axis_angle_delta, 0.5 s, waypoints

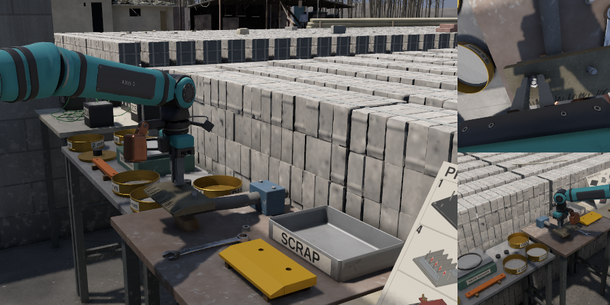R 660 368 113, 0 0 -100, 10 -99 0, 16. Camera 252 -833 511, 40 88 -25, 91 -42 -1

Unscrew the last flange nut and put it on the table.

position: 0.0 0.0 1.2; rotation: -0.01 0.01 1.00 10.0; gripper: 0.0
